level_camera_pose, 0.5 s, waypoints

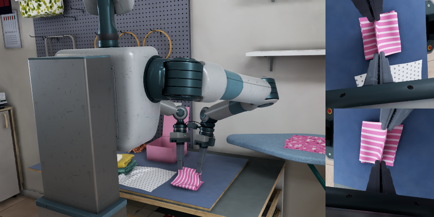R 145 577 1397, -22 96 -16, 48 25 84, 2. L 61 578 1449, -4 96 -27, -50 -25 -83, 2. Base. Camera 657, -1 20 98, 100 4 0
R536644599478596484548525584002 L515645612496596473450475417002 B500500500

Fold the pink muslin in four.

R538652603472592473546537580000 L517652616489592462451462421000
